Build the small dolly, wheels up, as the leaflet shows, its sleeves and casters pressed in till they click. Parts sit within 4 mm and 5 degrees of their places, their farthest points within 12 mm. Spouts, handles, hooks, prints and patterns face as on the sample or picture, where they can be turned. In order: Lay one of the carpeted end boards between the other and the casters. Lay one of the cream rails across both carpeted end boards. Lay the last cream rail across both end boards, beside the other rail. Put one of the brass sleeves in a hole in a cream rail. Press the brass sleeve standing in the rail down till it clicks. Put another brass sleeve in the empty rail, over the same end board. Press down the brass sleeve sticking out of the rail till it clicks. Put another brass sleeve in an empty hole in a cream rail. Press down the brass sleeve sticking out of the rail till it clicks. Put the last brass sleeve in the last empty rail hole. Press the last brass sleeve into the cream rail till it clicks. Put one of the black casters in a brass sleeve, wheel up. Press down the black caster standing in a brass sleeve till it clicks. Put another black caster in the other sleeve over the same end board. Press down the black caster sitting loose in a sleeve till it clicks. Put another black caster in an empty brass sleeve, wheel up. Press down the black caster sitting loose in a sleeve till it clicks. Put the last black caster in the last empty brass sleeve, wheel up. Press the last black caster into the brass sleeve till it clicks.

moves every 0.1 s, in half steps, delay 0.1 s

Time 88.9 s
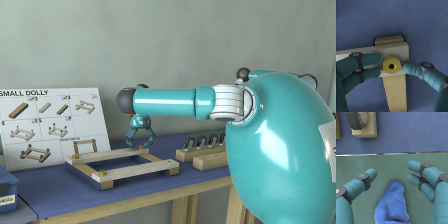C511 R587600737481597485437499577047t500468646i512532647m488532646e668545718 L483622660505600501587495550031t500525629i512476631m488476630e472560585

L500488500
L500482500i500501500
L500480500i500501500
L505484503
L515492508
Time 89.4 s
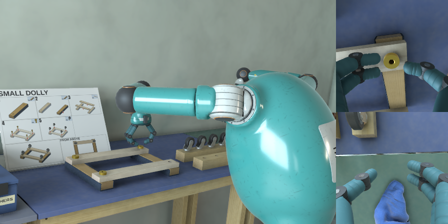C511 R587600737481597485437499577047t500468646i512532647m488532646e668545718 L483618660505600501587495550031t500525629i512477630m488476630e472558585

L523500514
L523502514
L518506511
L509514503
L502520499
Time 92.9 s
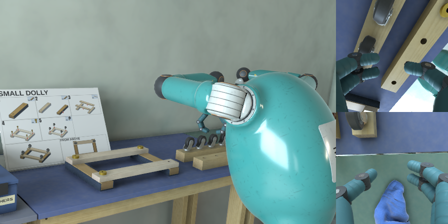C511 R587600737481597485437499577047t500468646i512532647m488532646e668545718 L561604678504600497588495453034t500526629i512475631m488475631e503551626

L590504520502536499500
L590512518502536499500
L590524518502534499500
L581546516501530497500
L559568513500524500500
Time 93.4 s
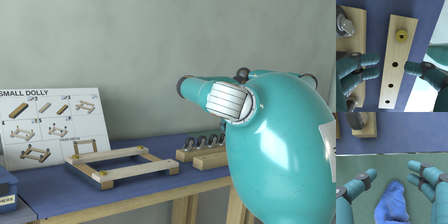C511 R587600737481597485437499577047t500468646i512532647m488532646e668545718 L585608683503600496568495427034t500526629i512475631m488475631e524551636

L533572506500514500500
L513558502
L503538501
L500516500502500499500
hold
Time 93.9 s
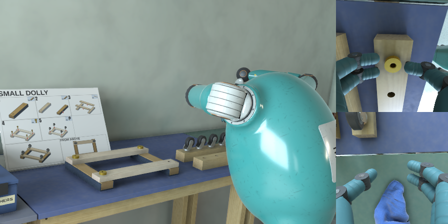C511 R587600737481597485437499577047t500468646i512532647m488532646e668545718 L592623684503600496561495421034t500526629i512475631m488475631e534559638

hold
hold
L499504498t500496500i500505500m500505500
L499506498
L499504498t500496500i500505500m500505500
Lt500497500i500505500m500505500
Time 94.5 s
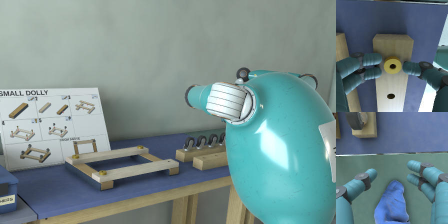C511 R587600737481597485437499578047t500468646i512532647m488532646e668545718 L592624684503600496561495421027t500523630i512479631m488479631e533559638

Li500505500m500505500
Lt500497500i500505500m500505500
Lt500497500i500505500m500505500
Lt500501500i500505500m500505500
Lt500498498i500502499m500502499
Lt500490494i500508496m500508496
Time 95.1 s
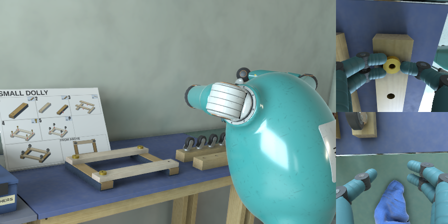C511 R587600737481597485437499577047t500468646i512532647m488532646e668545718 L592623684503600496561495421018t500520630i512485631m488485631e533559638

Lt500482489i500512492m500512492
Lt500481488i500514491m500514491
Lt500480489i500516491m500517491
L500496500m500517490
L500478500i500517490
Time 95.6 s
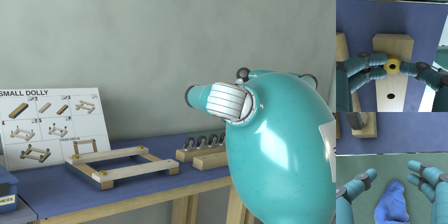C511 R587600737481597485437499577047t500468646i512532647m488532646e668545718 L592624684503600496561495421016t500519629i512486631m488485631e533559638

L500458500
L494444495500496500500
L484442488500492500500
L462456472500482500500
L444474457500474500500
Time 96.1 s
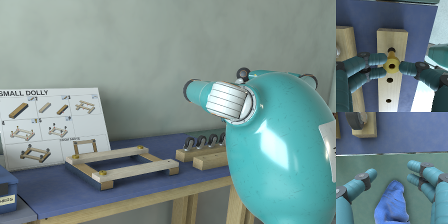C511 R587600737480597485437499577047t500468646i512532647m488532646e668545718 L590612682502600497563496423016t500518629i512485631m488485631e530553638

L431488448498468501500
L426496446497464499500
L425500442499462498500
L425502442500462500500
L425502442498462501500
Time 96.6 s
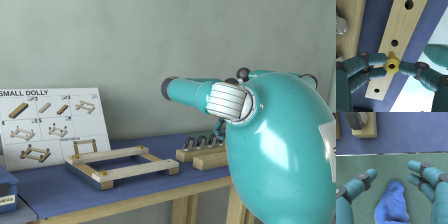C511 R587600737480597485437499578047t500468646i512532647m488532646e668545718 L572609668504600498584495446016t500518629i512485631m488485632e507553629

L423502443498462501500e426512440
L423502443498462501500
L424504440498462501500t500482489i500518488m500518488
L424502440498462501500
L423502443498462501500
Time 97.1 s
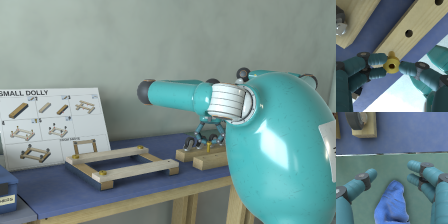C511 R587600737480597485437499578047t500468646i512532647m488532646e668545718 L551610652504600499598495480016t500518629i512485631m488485631e486555611

L423502443498462501500
L425502442498462501500
L425502442500464500500
L425502442500464500500
L426502444498462501500
